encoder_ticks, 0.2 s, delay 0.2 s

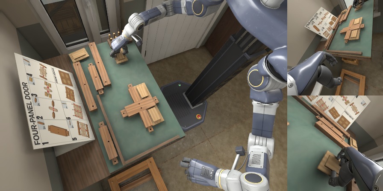R joints 82 51 -88 104 41 -64 20, 484 -322 29, 1 0 -100, 100 0 1, 23, tips 16 20 106, 17 73 107, 6 44 72, -10 40 64, -21 39 58. L joints 75 54 -48 91 76 -99 -45, 441 387 143, 0 0 -100, -71 71 0, 46, tips 15 -16 124, 24 -77 125, 6 -77 125, -10 -40 66, -22 -39 60. Torso joints 542. Base. Camera 662 259 825, -23 -32 -92, -90 42 8
2979,2632,1041,3227,2510,1320,2271,23,16,20,106,17,73,107,6,44,72,-10,40,64,-21,39,58,2896,2662,1503,3079,2918,917,1531,46,15,-16,124,24,-77,125,6,-77,125,-10,-40,66,-22,-39,60,542,0,0,2048

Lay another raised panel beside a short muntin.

2953,2658,1071,3266,2523,1267,2309,8,17,27,105,18,67,106,6,44,68,-10,40,60,-20,40,55,2896,2664,1504,3079,2919,916,1531,46,15,-16,124,23,-78,125,6,-77,125,-10,-40,67,-21,-39,60,541,0,0,2048
